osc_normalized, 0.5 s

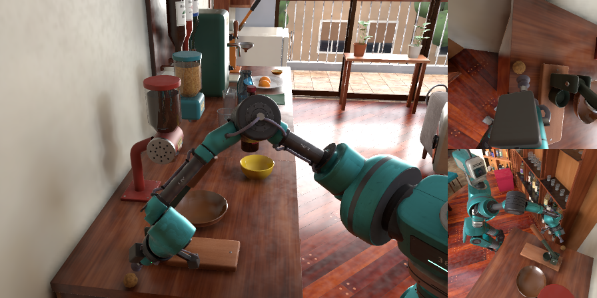R 478 -480 969, 26 -58 -77, -42 -79 45, 40. Camera 715 172 1603, -54 -71 -45, -80 60 -1

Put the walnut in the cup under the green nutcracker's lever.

[0.033, -0.085, -0.270, 0.000, 0.000, 0.000, 1.00]
